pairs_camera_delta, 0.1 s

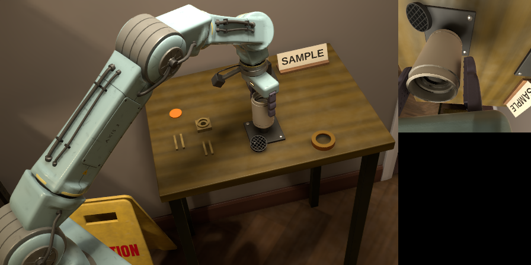R 142 -92 1208, 13 70 71, -49 -58 66, 66. Camera 922, -13 -69 -71

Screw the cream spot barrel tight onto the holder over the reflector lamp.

position x=-11 y=+9 z=-6 rotation rx=-3.1 ry=-18.4 rz=-18.8
